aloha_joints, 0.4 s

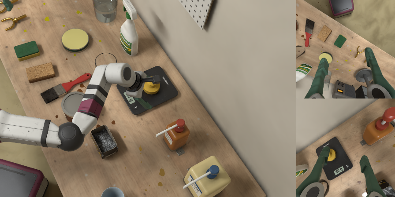R joints 6 84 87 54 -77 -86, 401 -681 180, 28 -48 -83, -95 -2 -31, 84. L joints 110 1 8 -156 111 -154, 525 -51 305, 0 0 -100, 0 100 0, 100. Torso joints 780. Camera -233 -761 1293, 48 7 -87, 26 -96 7
[1.925, 0.012, 0.143, -2.726, 1.935, -2.692, 1.00, 0.102, 1.461, 1.516, 0.950, -1.352, -1.495, 0.84, 0.780]

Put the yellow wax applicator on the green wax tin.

[1.940, 0.013, 0.110, -2.724, 1.917, -2.701, 1.00, 0.101, 1.209, 1.536, 0.554, -1.077, -1.953, 0.80, 0.780]
